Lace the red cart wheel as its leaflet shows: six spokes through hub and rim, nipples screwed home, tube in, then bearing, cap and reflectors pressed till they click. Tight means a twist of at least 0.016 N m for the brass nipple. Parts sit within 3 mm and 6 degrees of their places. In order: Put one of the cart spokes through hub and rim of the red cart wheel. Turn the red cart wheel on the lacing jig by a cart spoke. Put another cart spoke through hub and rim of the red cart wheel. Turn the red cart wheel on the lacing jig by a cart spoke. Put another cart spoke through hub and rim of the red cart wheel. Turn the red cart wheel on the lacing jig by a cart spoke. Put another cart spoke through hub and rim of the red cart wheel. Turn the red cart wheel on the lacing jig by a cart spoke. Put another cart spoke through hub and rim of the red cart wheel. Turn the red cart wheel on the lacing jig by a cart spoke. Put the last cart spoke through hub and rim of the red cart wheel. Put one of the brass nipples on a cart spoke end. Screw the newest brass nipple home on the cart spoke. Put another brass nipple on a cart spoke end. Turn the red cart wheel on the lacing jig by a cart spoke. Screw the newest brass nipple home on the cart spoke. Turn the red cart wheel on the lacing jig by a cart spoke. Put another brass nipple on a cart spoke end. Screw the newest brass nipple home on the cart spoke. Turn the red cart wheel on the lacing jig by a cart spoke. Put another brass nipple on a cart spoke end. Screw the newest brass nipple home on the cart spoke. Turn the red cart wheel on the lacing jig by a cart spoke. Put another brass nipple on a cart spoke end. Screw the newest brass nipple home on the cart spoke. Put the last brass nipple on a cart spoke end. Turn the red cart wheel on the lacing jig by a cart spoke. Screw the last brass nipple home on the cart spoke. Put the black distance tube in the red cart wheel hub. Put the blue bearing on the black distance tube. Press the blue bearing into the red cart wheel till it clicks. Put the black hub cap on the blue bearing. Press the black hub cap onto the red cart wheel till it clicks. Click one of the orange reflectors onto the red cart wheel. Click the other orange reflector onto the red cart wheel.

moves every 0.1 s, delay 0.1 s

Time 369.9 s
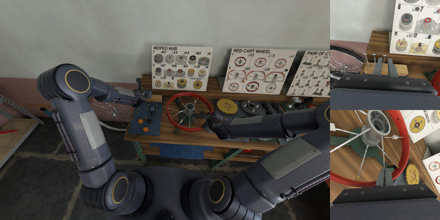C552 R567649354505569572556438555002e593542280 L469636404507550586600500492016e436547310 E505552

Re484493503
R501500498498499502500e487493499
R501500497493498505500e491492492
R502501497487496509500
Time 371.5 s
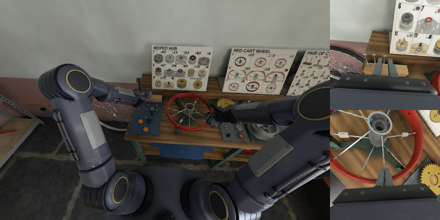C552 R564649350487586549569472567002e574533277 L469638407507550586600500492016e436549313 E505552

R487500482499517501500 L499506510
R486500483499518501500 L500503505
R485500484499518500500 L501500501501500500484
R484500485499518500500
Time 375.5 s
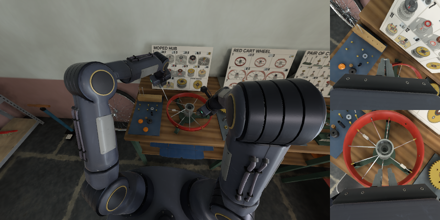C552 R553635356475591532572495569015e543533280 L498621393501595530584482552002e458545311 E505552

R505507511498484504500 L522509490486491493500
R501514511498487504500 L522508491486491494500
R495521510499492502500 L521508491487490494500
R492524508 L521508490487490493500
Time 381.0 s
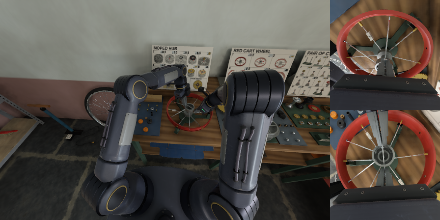C552 R551645364465591523557500582002e547540295 L535641374526595482557500582016e473564325 E505552

hold
hold
R502500497 L494491502501501501500
R506502494 L484473507502502501500
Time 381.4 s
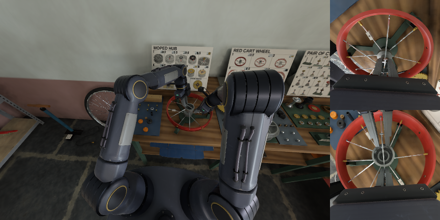C552 R551645363465591523557500582002e547540295 L533638375525595483558500582016e472563325 E505552

R512503491 L478463509506504503500
R517504487e508500500 L475468507511507505500
R519505485e509500500 L479480502514509507500
R520505485e512499499 L480485501515510507500
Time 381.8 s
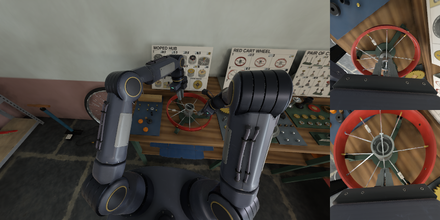C552 R559647358465591524557500582002e551539295 L523626378517599497566491574016e468555319 E505552

R517504487e511499500 L481487500515510507500
R512503490e507500500 L482488499514509507500
R508501493e504500500 L482489499514509507500
R506501495e503500500 L481489500515510507500
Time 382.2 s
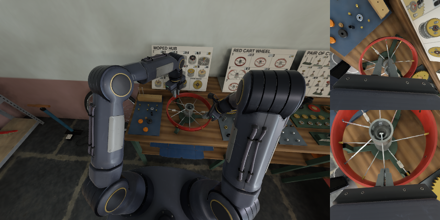C552 R564648354465591524557500582002e555539294 L516622378507598516578484561016e464545310 E505552

R504500496e503500501 L480490500515509507500
R503500496e502500501 L480491500514509507500
R503500497e502500500 L479492501514509507500
R503500497e502501500 L477493502514509507500
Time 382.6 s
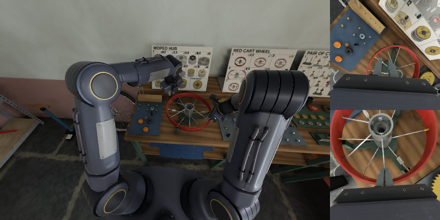C552 R566649353465591524557500582002e556539294 L507618379501593537587481546016e460538301 E505552

Re501501501 L475495503515510507500
L473496504515510507500
L471499506514509507500
L467503508515509507500
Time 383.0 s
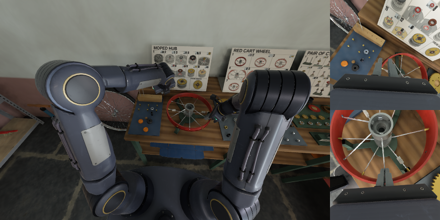C552 R566649353465591524557500582002e557539294 L494618382498583556594483528016e454534293 E505552

L465506510514509507500e488496491
L462508511514510507500
L464508510513509506500
L474506507510507505500
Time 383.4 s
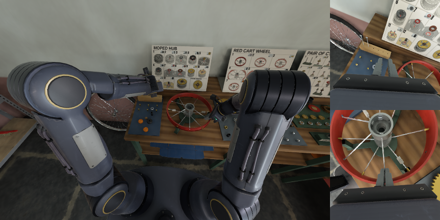C552 R566649353465591524557500582002e557539294 L479621386500570572599488512016e451532289 E505552

L480504506508505504500e511499498
L480505505507505504500e505500501
L479506505507505504500e488504507
L477506507508505504500e471508513
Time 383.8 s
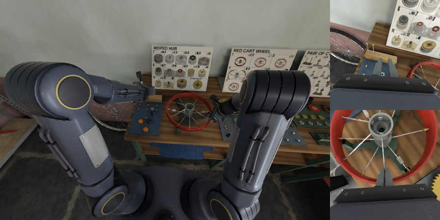C552 R566649353465591524557500582002e557539294 L470624389502562578600493503016e450532290 E505552

L477506508509506504500e465510515
L479506510509506504500e467512517
L481511517508506503500e469518524
L484518525507505503500e470526531
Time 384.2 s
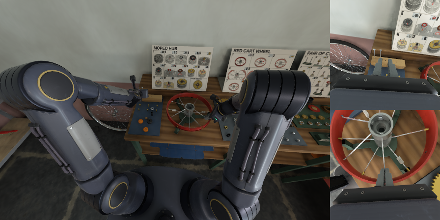C552 R566649353465591524557500582002e557539294 L461629396506553585600499494016e436538297 E505552

L492521529505503502500e478529534
L498520527e486527531
L501511516e493516518
hold
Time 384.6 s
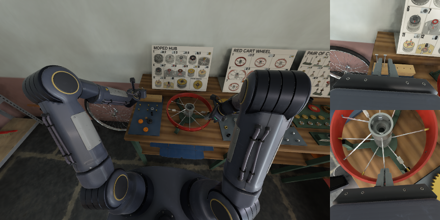C552 R566649353465591524557500582002e557539294 L460636405506550586600500493016e429548309 E505552

hold
hold
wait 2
L502499499
hold
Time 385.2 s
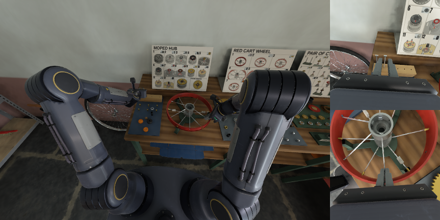C552 R566649353465591524557500582002e557539294 L460636405506550586600500493016e429548309 E505552

hold
R502500498501501499500
R503500499507502496500
R503500499512503492500
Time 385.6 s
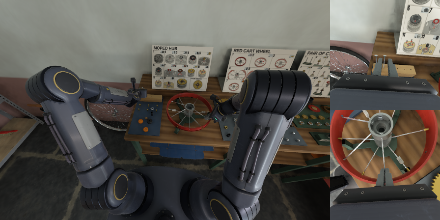C552 R566649353467590528558496582002e557538292 L460636405506550586600500493016e429548309 E505552

R503499499514504489500
R503498498514505490500
R503499497509503493500
hold
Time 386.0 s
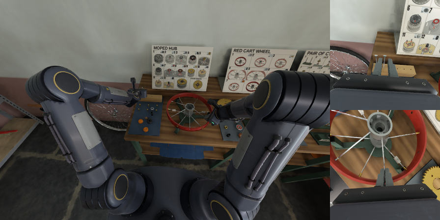C552 R567649353480587545560475576002e561534284 L460636405506550586600500493016e429548309 E505552

hold
R500499499
R499499498500501500500 L500500500
R496499492500507500500e494497495 L500503505e497507506
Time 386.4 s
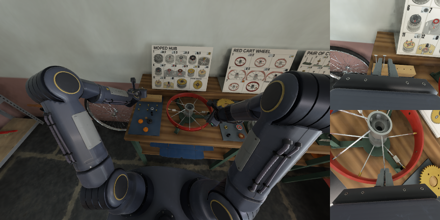C552 R567649353482587546560473575002e561534284 L460636405506550586600500493016e429548309 E505552

R492499486500514500500e492494488 L500506511e493512510
R488499482500517500500e492494486 L499508513e492515512
R488500482500518500500e490494487 L500507511e492514511
R487500483500518500500 L501504507e495510508
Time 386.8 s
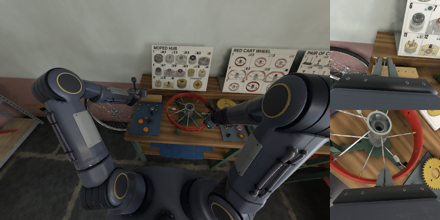C552 R562649348494587549576472559002e558531278 L460639410506550586600500493016e426554313 E505552

R486500484499517501500 L500500502500500500484
R485500485499517501500
R484501485499518500500e441503493
R483501487499518500500e418512490
